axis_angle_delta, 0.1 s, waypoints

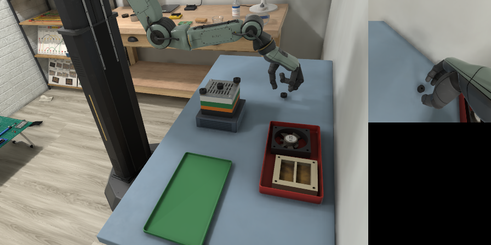R 679 151 58, -1 -1 -100, 98 21 -2, 39, tips 19 27 149, 31 85 150, 8 85 149, -13 48 79. Camera 876 -818 623, -46 66 -60, 86 50 -12

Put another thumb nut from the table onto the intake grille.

position: 0.2 0.2 -0.2; rotation: 0.61 -0.71 0.35 0.9; gripper: 3.9; thumb: 0.0 0.0 0.0; index: 0.0 0.0 0.0; ring: 0.0 0.1 0.0
